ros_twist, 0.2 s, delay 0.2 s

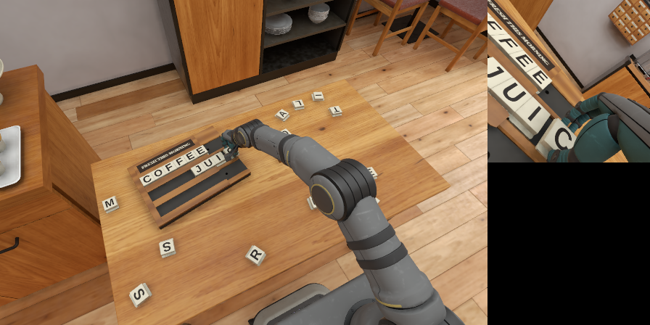R 687 66 56, -1 -1 -100, 99 14 -1, 31, tips 13 17 104, 20 60 106, 5 60 105. Base. Camera 187 256 794, 49 -24 -84, -43 -90 0

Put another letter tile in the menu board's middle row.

twist: {linear: {x: 0.001, y: -0.002, z: 0.002}, angular: {x: 0.00, y: 0.00, z: 0.00}}
gripper: {position: 0.016}
thumb: {thumb_x: 0.000, thumb_y: 0.000, thumb_z: 0.000}
index: {index_x: 0.000, index_y: 0.000, index_z: 0.000}
middle: {middle_x: 0.000, middle_y: 0.000, middle_z: 0.000}
cmd_vel: {linear: {x: 0.000, y: 0.000}, angular: {z: 0.00}}
